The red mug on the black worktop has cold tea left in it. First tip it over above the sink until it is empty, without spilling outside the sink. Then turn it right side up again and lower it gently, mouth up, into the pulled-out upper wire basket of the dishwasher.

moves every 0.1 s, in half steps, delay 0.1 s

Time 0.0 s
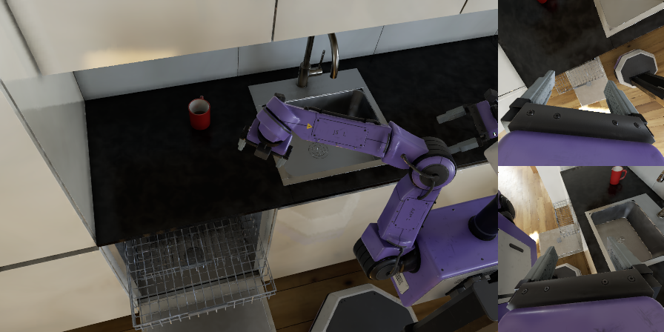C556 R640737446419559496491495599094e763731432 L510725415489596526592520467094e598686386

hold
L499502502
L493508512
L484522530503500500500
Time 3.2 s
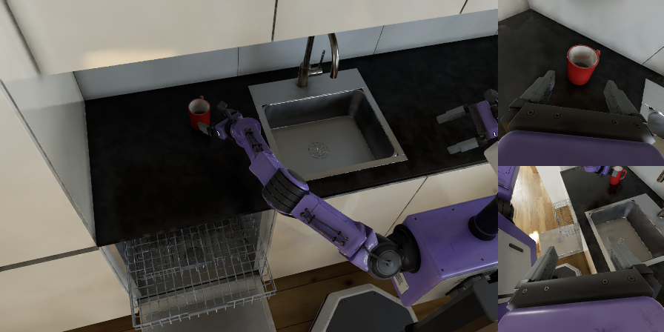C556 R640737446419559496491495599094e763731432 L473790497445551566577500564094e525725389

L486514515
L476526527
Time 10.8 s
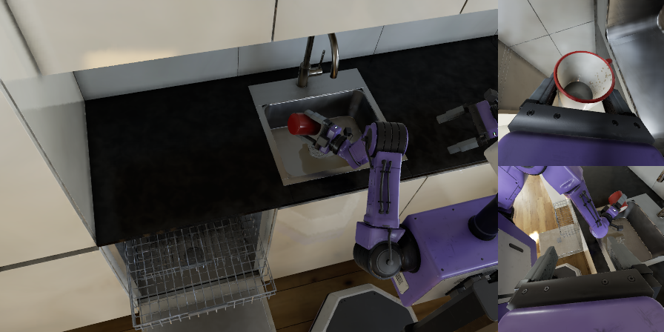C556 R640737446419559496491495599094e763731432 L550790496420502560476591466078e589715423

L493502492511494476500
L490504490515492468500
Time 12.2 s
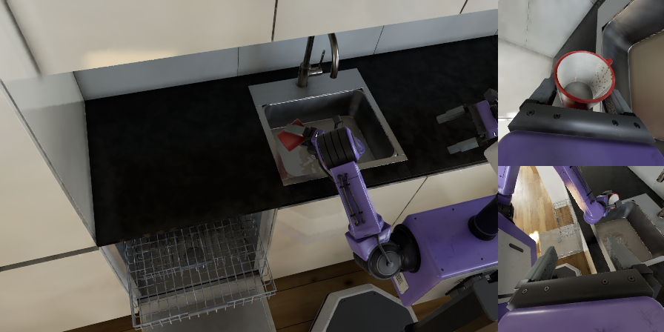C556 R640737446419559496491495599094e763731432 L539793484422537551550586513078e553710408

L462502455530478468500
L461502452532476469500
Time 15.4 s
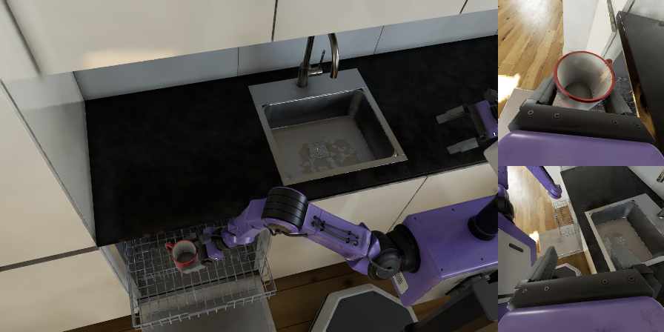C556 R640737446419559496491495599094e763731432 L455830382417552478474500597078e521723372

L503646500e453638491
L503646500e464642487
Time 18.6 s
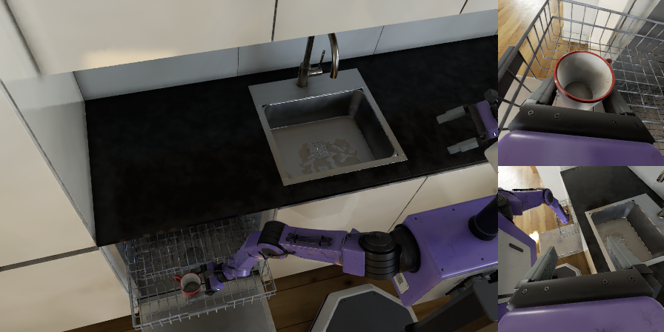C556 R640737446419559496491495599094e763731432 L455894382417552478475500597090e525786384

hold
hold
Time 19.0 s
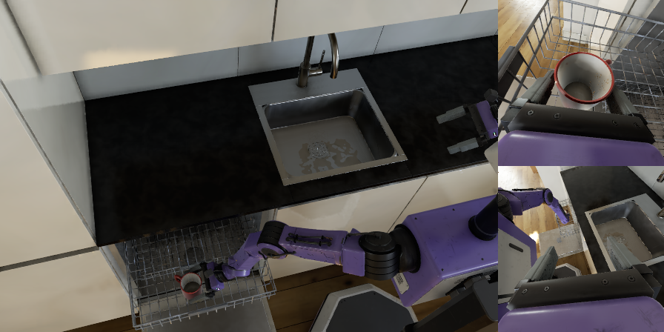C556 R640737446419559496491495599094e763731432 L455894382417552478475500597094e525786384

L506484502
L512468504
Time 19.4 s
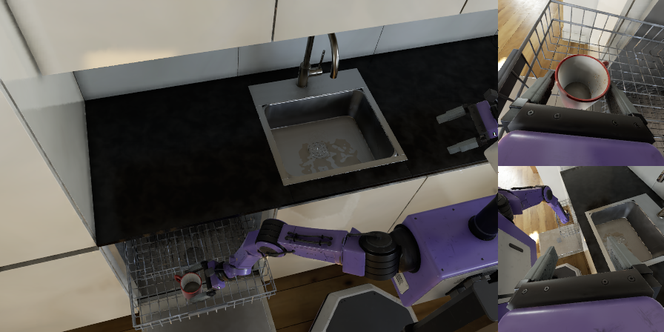C556 R640737446419559496491495599094e763731432 L457890382417552478475500597094e523781384

L529424508
L531412509
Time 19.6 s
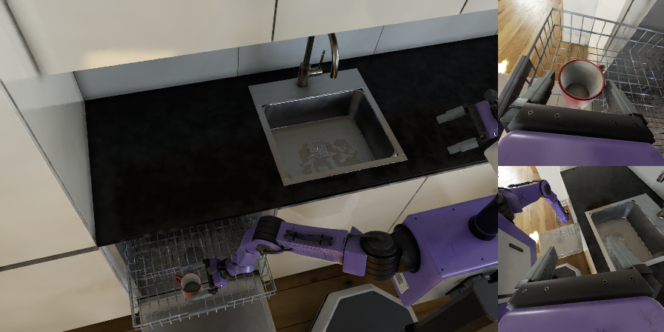C556 R640737446419559496491495599094e763731432 L459884383417552478475500597094e520774383

L532402507
L532404507
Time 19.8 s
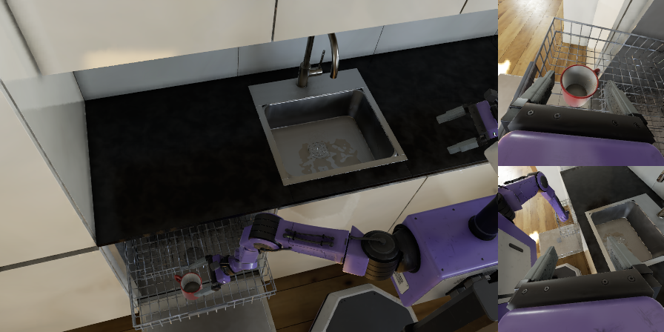C556 R640737446419559496491495599094e763731432 L462876384417552479475500597094e517766380

L531410506e481420462
L525428504e488436470
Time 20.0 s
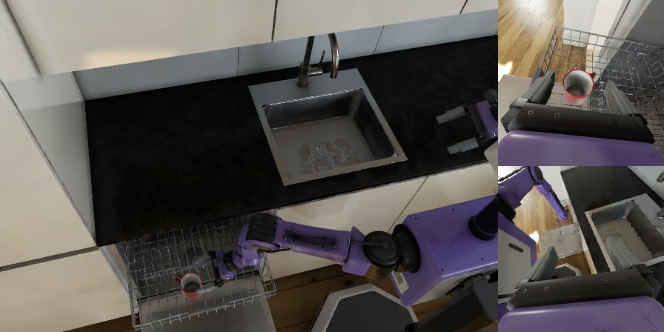C556 R640737446419559496491495599094e763731432 L465868385417552479475500597094e515758376

L519444502
L512464501
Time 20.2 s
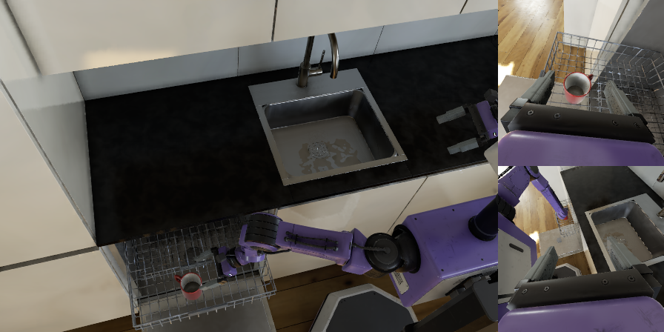C556 R641737446419559496491495599094e763731432 L467863385417552479475500597094e515753374

L504480501
hold
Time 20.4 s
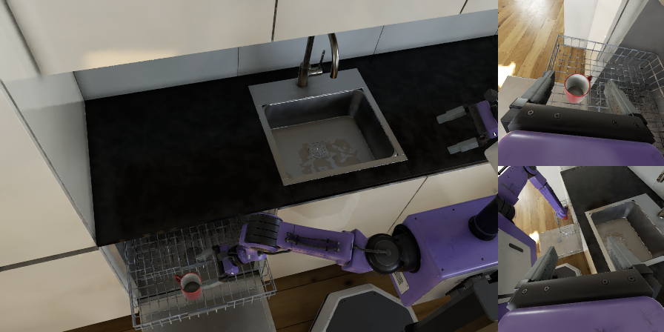C556 R640737446419559496491495599094e763731432 L467861385417552478475500597094e514752373

hold
L500500500
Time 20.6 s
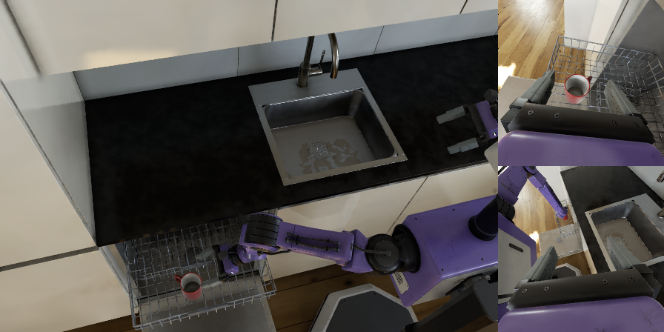C556 R640737446419559496491495599094e763731432 L467861385417552478475500597094e514752373

hold
hold
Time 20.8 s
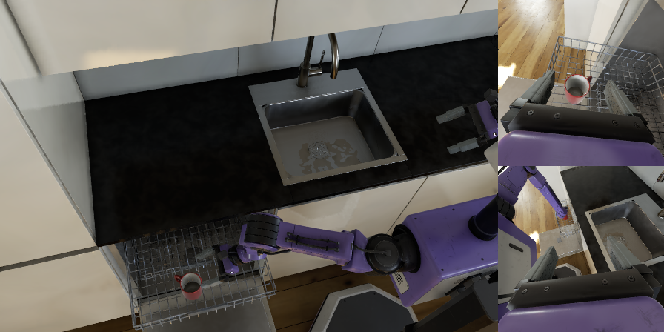C556 R640737446419559496491495599094e763731432 L467861385417552478475500597094e514752373

hold
hold
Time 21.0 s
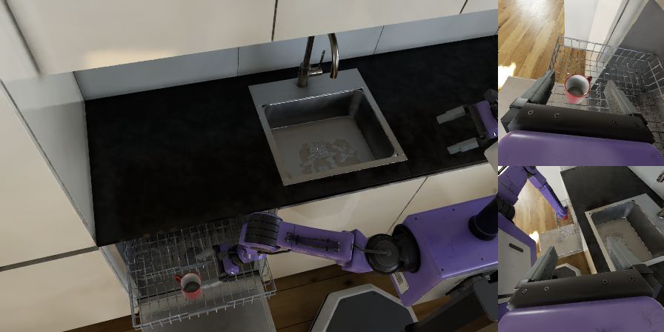C556 R640737446419559496491495599094e763731432 L467861385417552478475500597094e514752373

hold
hold
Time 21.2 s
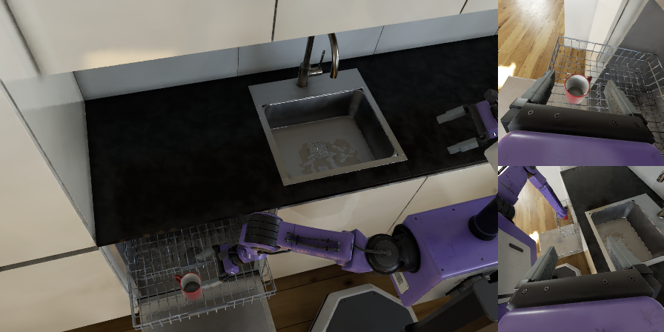C556 R640737446419559496491495599094e763731432 L467861385417552478475500597094e514752373

hold
hold
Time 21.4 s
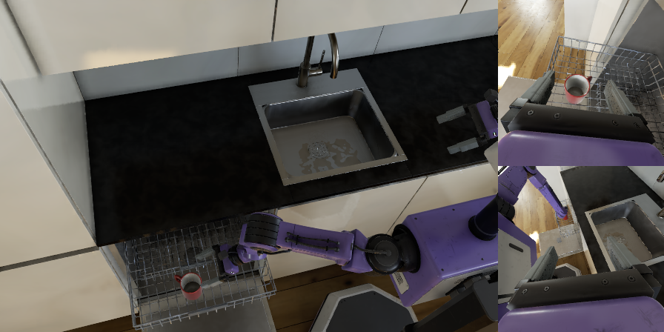C556 R640737446419559496491495599094e763731432 L467861385417552478475500597094e514752373

hold
hold
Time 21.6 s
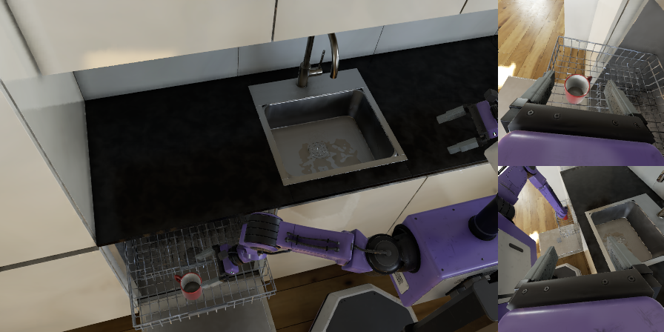C556 R640737446419559496491495599094e763731432 L467861385417552478475500597094e514752373

hold
hold
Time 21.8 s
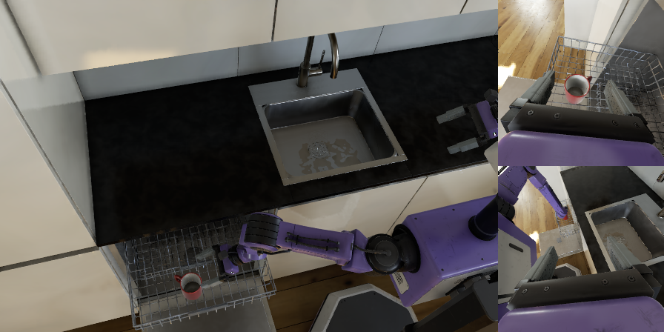C556 R640737446419559496491495599094e763731432 L467861385417552478475500597094e514752373

hold
hold
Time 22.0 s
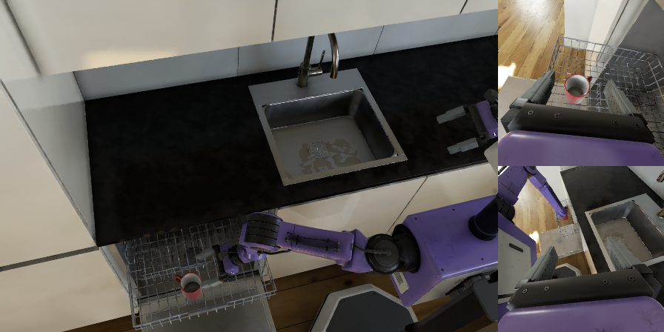C556 R640737446419559496491495599094e763731432 L467861385417552478475500597094e514752373

done
